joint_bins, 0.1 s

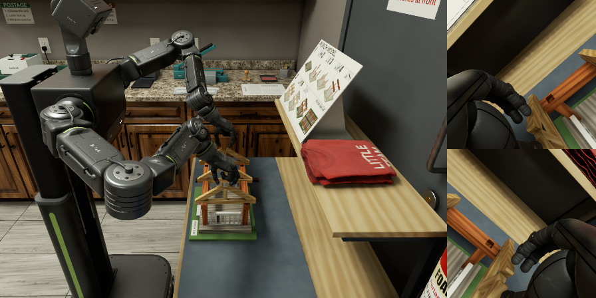R joints 80 49 -89 125 45 -81 79, 487 -136 248, 0 0 -100, 100 1 0, 28, tips 12 19 104, 20 60 105, 5 60 105, -8 34 56, -18 33 50. L joints 113 36 -126 124 52 -62 101, 489 110 246, -1 -1 -100, -100 -1 1, 28, tips 12 -19 105, 19 -59 106, 5 -59 105, -8 -34 56, -18 -33 50. Torso joints 748. Base. Camera 481 -918 812, 0 87 -50, 100 0 0

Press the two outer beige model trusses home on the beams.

128 128 128 128 128 128 128 90 128 128 128 128 128 128 128 128 128 128 128 128 128 128 128 127 128 128 128 127 128 128 88 128 128 128 128 128 128 128 128 128 128 128 128 128 128 128 128 128 128 128
